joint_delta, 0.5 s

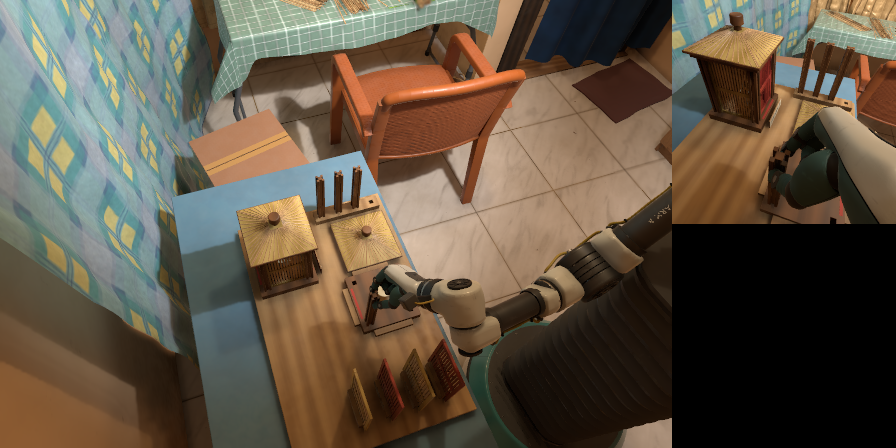R joints 32 -3 68 -46 -80 109, 602 -322 186, 50 -8 -86, -14 -99 2, 1, tips 17 35 123, 16 58 124, 7 45 63, -10 42 56, -22 42 50. Torso joints 431. Base. Camera 845 -23 1100, -23 -47 -85, -91 42 1

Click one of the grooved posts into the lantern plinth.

R494503478508520507499t504537480i508464478m500500500r500500500l500500500 B500500500
